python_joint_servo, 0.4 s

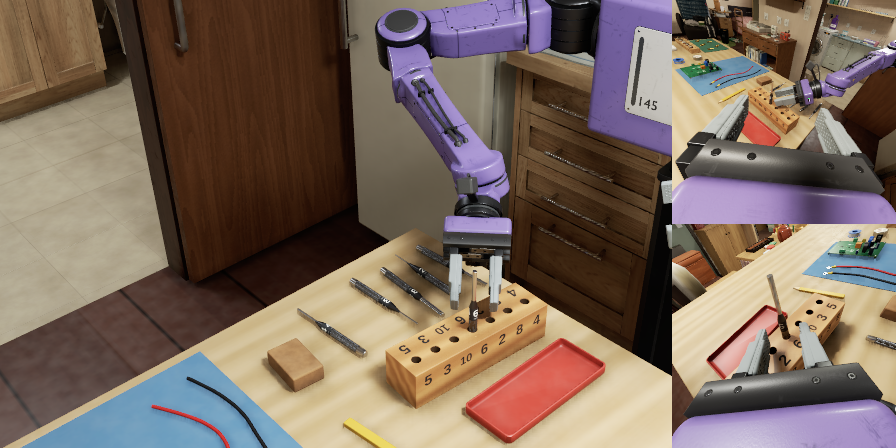R joints 86 50 74 116 -2 35 73, 579 -55 92, 74 54 -40, 59 -81 0, 43. L joints 141 93 41 138 -48 -25 148, 450 147 253, 51 -83 -24, -86 -52 -2, 94. Torso joints 733. Camera 1359 524 862, -56 -62 -55, -71 70 -6
right.servo_j([1.497, 0.878, 1.285, 2.022, -0.029, 0.619, 1.280])
right.gripper.move(0.043)
left.servo_j([2.466, 1.631, 0.710, 2.405, -0.836, -0.436, 2.576])
left.gripper.move(0.094)
torso.move(0.733)

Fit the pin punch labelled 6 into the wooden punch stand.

right.servo_j([1.680, 1.095, 1.226, 2.273, 0.136, 0.650, 1.157])
